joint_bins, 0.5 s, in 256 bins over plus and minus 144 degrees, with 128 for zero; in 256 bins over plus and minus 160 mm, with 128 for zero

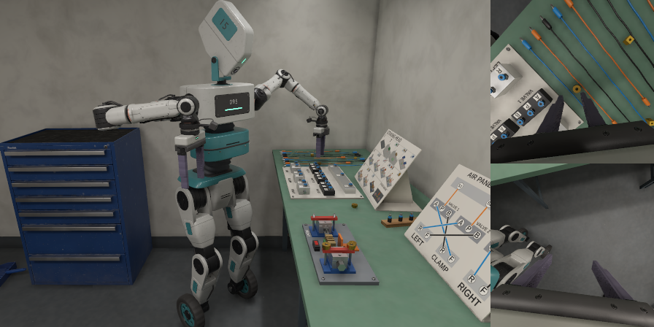R joints 94 83 -85 123 -84 98 15, 345 -369 209, 0 0 -100, 44 -90 0, 100. L joints 43 116 -83 99 -72 53 -10, 187 637 72, 1 0 -100, -21 98 0, 43. Torso joints 394. Base. Camera 1282 -991 602, -70 65 -29, 68 73 -2

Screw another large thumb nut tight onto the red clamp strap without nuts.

128 128 128 128 128 128 128 200 128 127 126 126 129 127 128 85 128 128 128 128
